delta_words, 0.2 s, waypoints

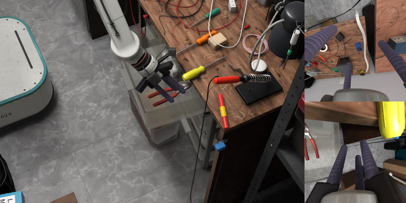R 75 1335 901, 65 72 -22, 70 -69 -19, 40. L -182 1044 1636, 0 100 0, -44 0 90, 116. Camera 2041, 0 84 54, 100 0 0

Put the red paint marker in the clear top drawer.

R right 12 up 32 near 31 tipnear 1 cw 8 tipright 2 L right 0 tipaway 0
